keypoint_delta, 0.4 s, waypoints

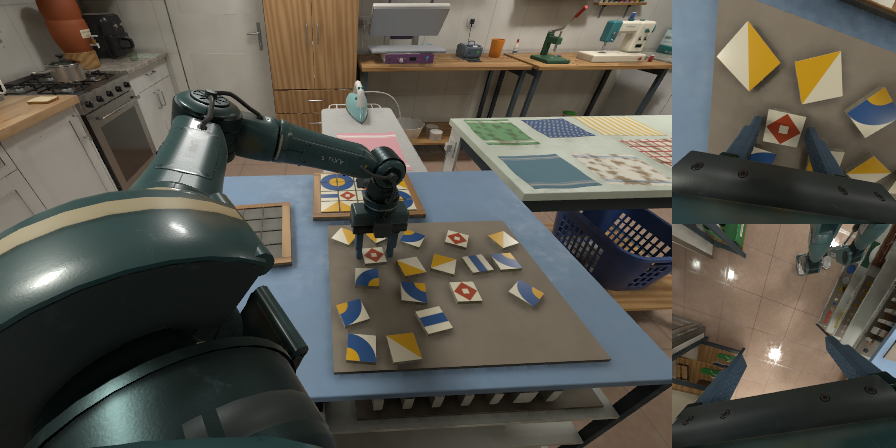R 437 165 -239, 0 100 0, -58 0 82, 110. L 85 471 503, -2 100 0, 99 2 11, 60. Base. Head 55 38. Camera 1406, 0 61 79, 100 0 0

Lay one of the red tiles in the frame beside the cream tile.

L500500500481500497518500502 B500500500 E500500
